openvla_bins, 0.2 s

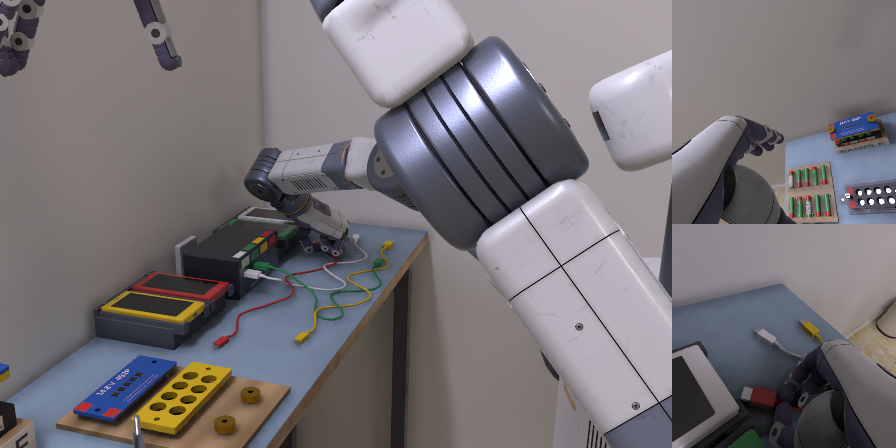R -23 56 1538, -6 79 61, 98 -7 18, 0, tips 17 38 105, 19 54 107, 7 44 68, -10 41 61, -21 40 55. L -187 -129 627, 0 95 32, 100 -1 4, 96, tips 15 12 123, 21 -106 124, 4 -106 125, -13 -107 122, -28 -104 102. Base. Camera 1337, 0 -95 -32

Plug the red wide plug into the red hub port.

127 127 132 128 128 128 0 128 126 129 127 131 129 128 128 129 128 127 130 128 128 129 128 128 128 128 128 128 255 128 128 128 128 128 128 128 128 128 128 128 128 128 128 128 128 128 128
